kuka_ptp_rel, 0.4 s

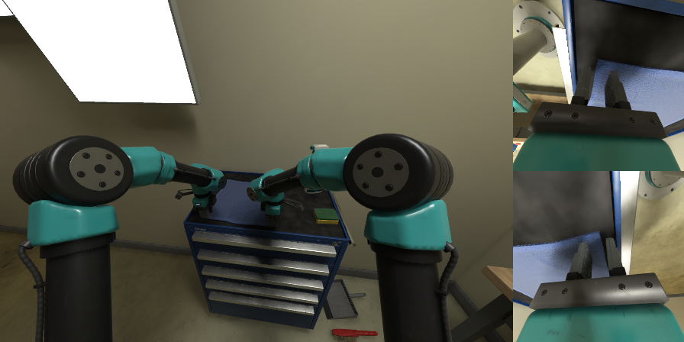R joints -27 35 106 -23 51 -39, 574 -52 39, -1 0 -100, -99 12 1, 26. L joints -10 31 103 -25 53 -72, 613 233 37, -1 0 -100, 99 -15 -1, 26. Camera 60 2 567, 87 2 -50, 2 -100 0

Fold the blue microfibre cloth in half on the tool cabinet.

R: PTP_REL {A1 0.74, A2 1.69, A3 0.98, A4 -1.12, A5 -2.55, A6 0.33}
R: GRIP(16.9)
L: PTP_REL {A1 0.77, A2 1.33, A3 1.06, A4 -0.96, A5 -2.38, A6 0.14}
L: GRIP(16.9)
